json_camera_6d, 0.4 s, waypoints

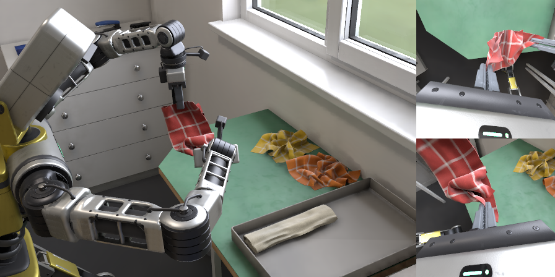R 12 54 1338, -7 9 99, 99 -10 8, 2. L -80 -99 1398, 9 85 52, 9 52 -85, 3. Base. Camera 875, -5 -86 -50
{"right": {"position": [0.012, 0.054, 1.338], "rotation": [-0.111, -0.991, 0.081, 0.991, -0.104, 0.083], "gripper": 0.002}, "left": {"position": [-0.080, -0.099, 1.398], "rotation": [0.992, -0.127, 0.026, 0.088, 0.517, -0.852], "gripper": 0.003}, "base": [0.000, 0.000, 0.000]}

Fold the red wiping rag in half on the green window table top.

{"right": {"position": [0.011, 0.058, 1.341], "rotation": [-0.104, -0.992, 0.073, 0.992, -0.098, 0.076], "gripper": 0.005}, "left": {"position": [-0.080, -0.099, 1.398], "rotation": [0.992, -0.127, 0.025, 0.088, 0.517, -0.851], "gripper": 0.000}, "base": [0.000, 0.000, 0.000]}
